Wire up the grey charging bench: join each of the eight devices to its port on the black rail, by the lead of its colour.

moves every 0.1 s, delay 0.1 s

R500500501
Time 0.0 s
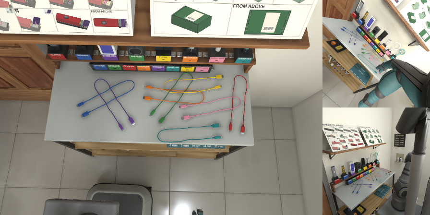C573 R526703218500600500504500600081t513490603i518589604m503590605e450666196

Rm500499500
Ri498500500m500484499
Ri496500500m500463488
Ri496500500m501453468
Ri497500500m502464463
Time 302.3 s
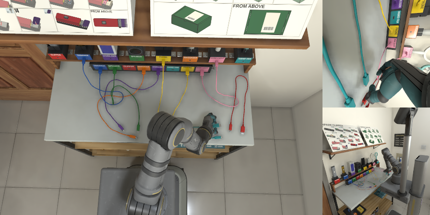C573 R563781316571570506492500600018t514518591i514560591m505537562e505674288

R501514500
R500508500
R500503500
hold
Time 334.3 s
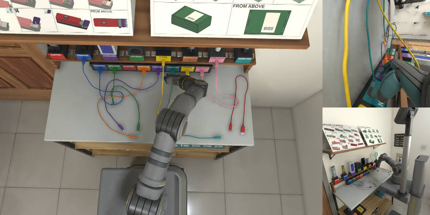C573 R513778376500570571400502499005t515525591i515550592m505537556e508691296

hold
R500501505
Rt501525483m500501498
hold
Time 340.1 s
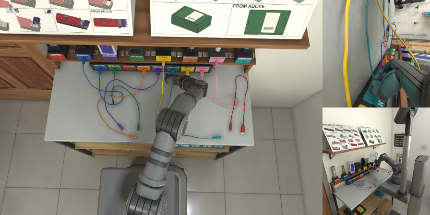C573 R513778376500570571400501499000t514530590i516544592m505536560e508690296

Rm500500497
Ri506477479
Ri506477478m500500497
R500500502
R500500503
R501500504t505524482m500500498
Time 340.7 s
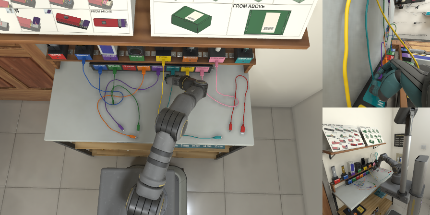C573 R513778376500570571400501499000t514531591i516544593m505536556e508690296

R501500505
R501500507
R501501508m500501499
R501502509
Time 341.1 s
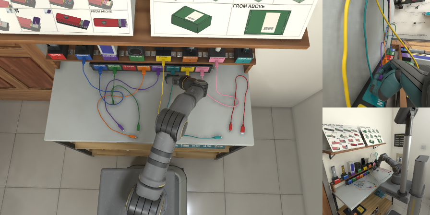C573 R513778376500570571400501499000t515532590i516544593m506537554e508691296

R501502510
R502504508t504520485i505480482m500501499
R502503506t503518488i504482485
R502503507t503515491i504484488
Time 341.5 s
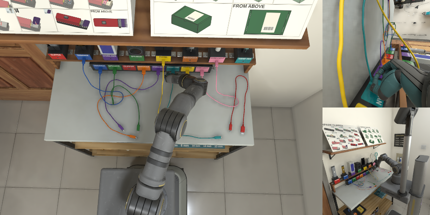C573 R513777377500570571400501499000t515534589i516541590m505538553e508692296

R501503507t502513493i503486491m500499501
R502504507t502510495i503489493m500499502
R504504506t501507497i502491495m500499503
Rt501505499i501494497m500500503
R503504506t501502500i501496499m500500503
Rm500500503
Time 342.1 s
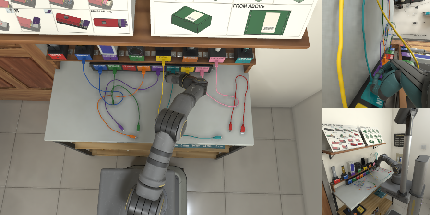C573 R513777378500570571400501499000t515534589i517541590m506537556e508692296

hold
Rt500503500i499497499m500500502
Rt500504499i499496498
Ri500495498
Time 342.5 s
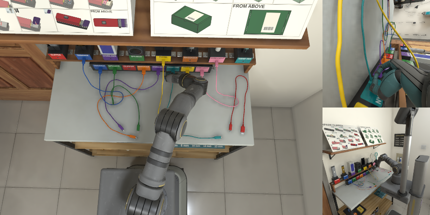C573 R513777378500570571400501499000t514534589i517542590m506537559e508692296

Rt501504499
R501501502t501501500i500499499
R500499498t500495501i499507501m500500502
R499499497t500489503i499513502m500500503
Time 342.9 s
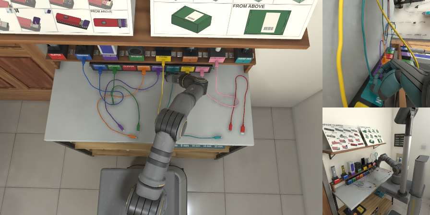C573 R513777378500570571400501499000t514533589i516544591m506537559e508691296

R499500496i498512501m500500502
R501501496t500494501m500500502
R502503496i499502500
R501503498
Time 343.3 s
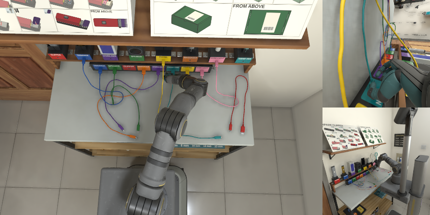C573 R513777376500570571400501499009t514524591i514555592m506537562e508690296

R500503499
R500502500
R500502500
hold
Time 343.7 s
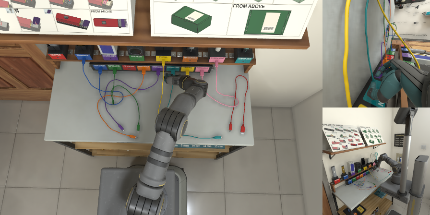C573 R513778376500570571400501499009t514524591i514555592m506537562e508691296

hold
hold
R501502501t500505500i500495500
R501503501
R501503501i501495500
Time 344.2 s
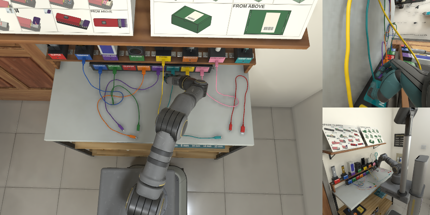C573 R513779376500570571400501499004t514527591i515552592m506537562e508692296

Ri501495500
Ri501495500
Rt500502500i500495500
Rt500498499i500495499
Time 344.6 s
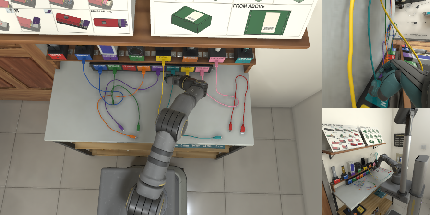C573 R513779376500570571400501499000t514529591i516546592m506537563e508692296

Rt501505497i501494496m500500499
R500499501t502516491i503486490m500500497
Rt503518490i504485489
R500499501t502517490m500500497
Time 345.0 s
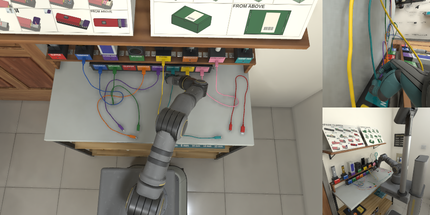C573 R513779377500570571400501499000t515531589i516543591m506537560e508692296

R500498502m500500497
R500498503t501513494i502489493
R500499504t501511495i502490494m500500497
R500500505t502514493i503488492
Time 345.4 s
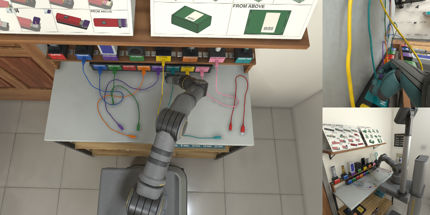C573 R513779377500570571400501499000t515531589i516543590m506537557e508692296

R500500506t502516491i503486490m500500497
R500499507t502518489i503484488
R500499507t502520488i504483487m500500498
R499499507t503521486i505481485m500501498
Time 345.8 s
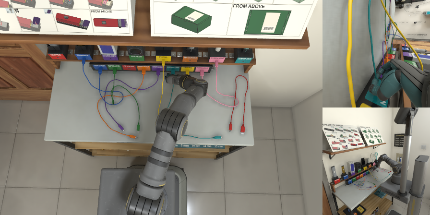C573 R513779377500570571400501499000t516532588i517543589m506537554e508693296

R498499507i504481486
R500499506
R502499506i504482487
hold
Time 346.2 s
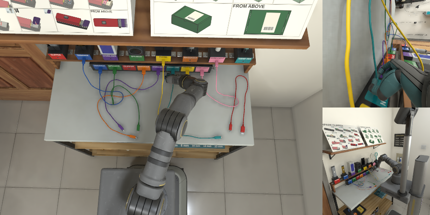C573 R513779378500570571400501499000t517533588i517542588m506538553e508693296

R501499506
Ri504482488
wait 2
R501499504
R500500502
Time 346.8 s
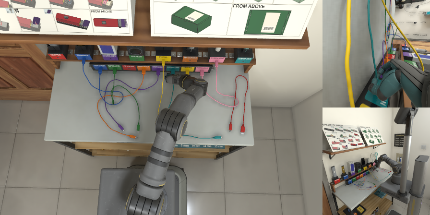C573 R513779378500570571400501499000t517533588i517542588m506538553e508693296

R500501500
R500501499i504482487
hold
Rt502521486
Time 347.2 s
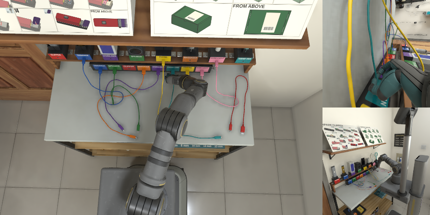C573 R513780377500570571400501499000t517532589i516542589m506538553e508693296

Rt501518489i503484489
Rt500514493i502487493m500500498
Rt500510495i502491495
Rt499509496i501493496m499500500
Rt499501499i500502499m500499504
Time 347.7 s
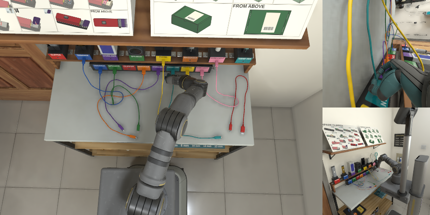C573 R513780377500570571400501499000t516531590i516543590m506538551e508692296

Rt498491500i498513501m500500507
Rt498488501i498517501m500499509
Rt498486502i497516501m500499507
Rt499491501i499508501m500500504
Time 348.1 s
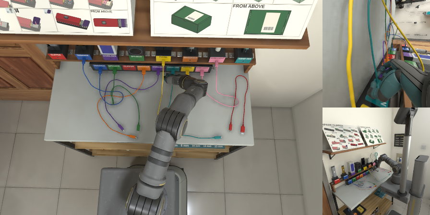C573 R513780377500570571400501499014t514521591i514558591m505537560e508693296

Rt499497500i499502500m500500502
hold
R500494493t500501500
R500485481500501500500
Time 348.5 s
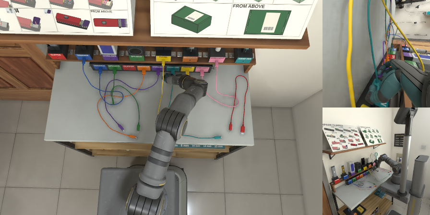C573 R513779377500570571400501499018t513518591i514561591m505537562e508692296

R497471469501507501500e498454481
R492459462502516502500
R487452463503523503500
R483450470503527503500
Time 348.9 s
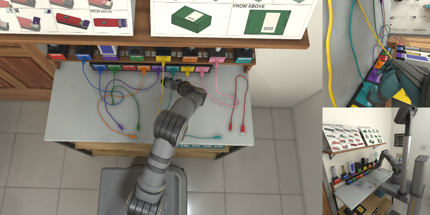C573 R511765364512568572401499517017t514518591i514560591m505536562e505671286

R481454480503529502500
R480461489503529502500
R476470494503529501500
R470478495502529501500
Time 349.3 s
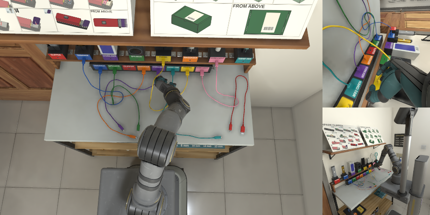C573 R504750358537566566415495552017t514518591i514560591m505536562e495655271

R463485490501529501500
R459491483501527501500
R457495477501526501500
R457498471500525500500
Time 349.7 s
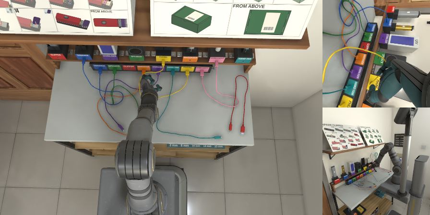C573 R490746352557565550438493578017t514518591i514560591m505536562e482651264

R457500467499525500500
R457504461498526500500
R457508454498528501500
R462515448497529502500
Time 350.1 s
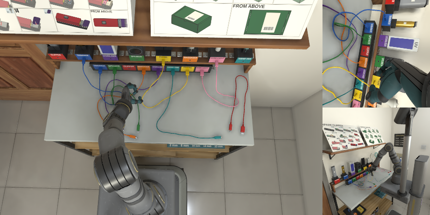C573 R473747337569566528467494594017t514518591i514560591m505536562e472651259

R470522445497529502500
R483532446497529502500e469516509
R495540449497528502500e469519513
R503544457497526503500e471523517
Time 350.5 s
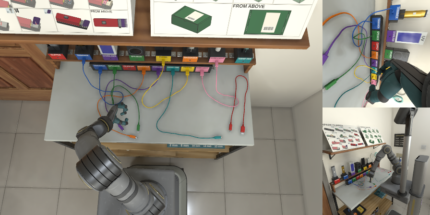C573 R465758315573569500503497600017t514518591i514560591m505536562e461656262

R505545466498522503500
R502539477498516503500
R499531486499509502500
R498519493
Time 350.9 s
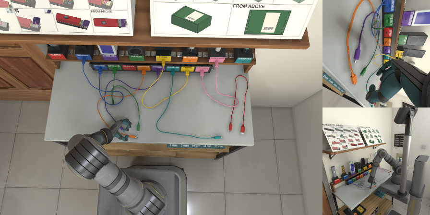C573 R466773304568571482525500597017t514518591i514560591m505536562e452665268

hold
hold
R501500501
hold
R502502500
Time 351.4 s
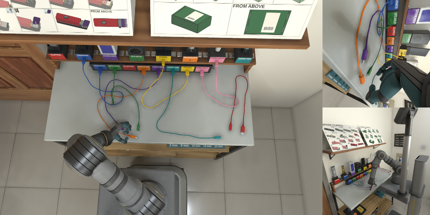C573 R465775304568571482526500597017t514518591i514560591m505536562e451667269

R505509500
R507516499
R506520499499499500500
R504520499
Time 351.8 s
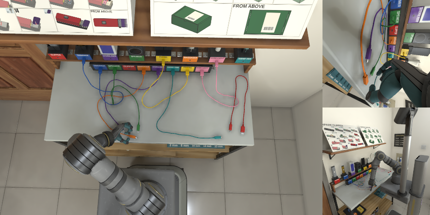C573 R467780303568571482526500597017t514518591i514560591m505536562e449670271

R502517500
R501513500
hold
R501502500
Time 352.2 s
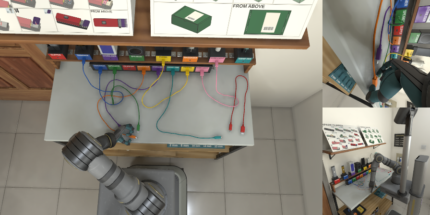C573 R467785303568571482525501597017t513519590i514560591m505536562e447674273

Rt501500500
hold
hold
Rt501505500i500496501
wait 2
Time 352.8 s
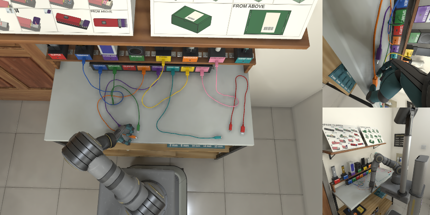C573 R467785303568571482525500597014t513521590i514559591m505536562e447674273

Ri501495500
Ri501495500
Rt501501500i501495500
Rt501502500i501495500
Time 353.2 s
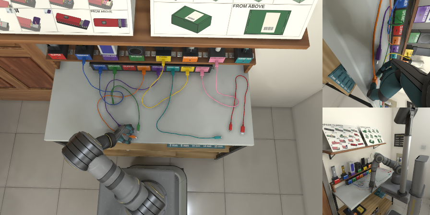C573 R467785303568571482525500597010t514524590i514557591m505536562e447674273

Ri501495500
Rt501503500i501495500
Ri501495500
hold
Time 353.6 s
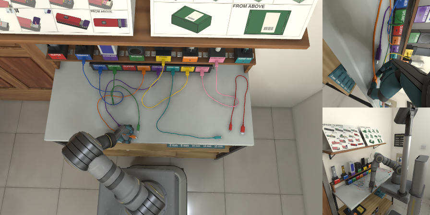C573 R467785303568571482525500597006t514526590i515553591m505536562e447674273

Rt501502500i501495500
Rt500502500
Ri500496500
Rt500502501i500496501
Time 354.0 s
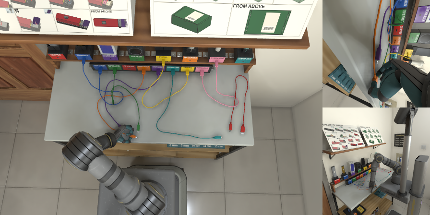C573 R467785303568571482525500597003t514528590i515551591m505536562e447674273

Rt501501499i501497499
Rt502507496i502492496m500500498
R501502499t502512493i503487492m500500497
Rt502512493
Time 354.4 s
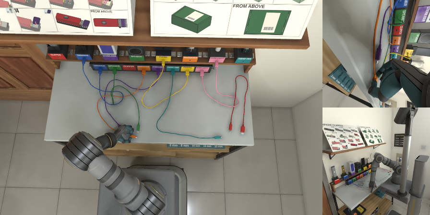C573 R467785303568571482525500597002t514529589i515550590m505537561e447674273

Rt502513493i503486493m500500497
Rm500500497
hold
Rm500500497
hold
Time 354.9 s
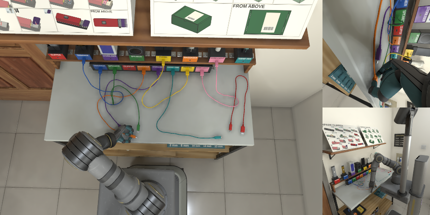C573 R467785303568571482525500597002t514529590i515549591m506537556e447674273

R504493503
R509481508500499500500m500500498
R513472519500496500500t501511494i502489494
R513469530499492501500t501507496i502493496m500501498
R513473538498489502500t501506497i501494497
